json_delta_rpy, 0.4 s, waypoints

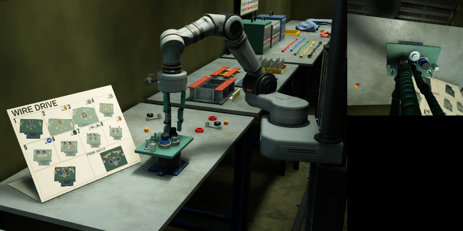R 467 157 141, 0 -1 -100, -58 82 -1, 35. Base. Camera 181 1736 699, 17 -94 -31, -98 -18 1

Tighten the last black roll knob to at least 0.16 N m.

{"arm": {"position": {"x": -0.7, "y": -0.8, "z": 0.0}, "rotation": {"roll": 0.0, "pitch": 0.0, "yaw": 17.4}}, "base": {"forward": 0.0, "left": -0.1, "turn_left": 0.0}}
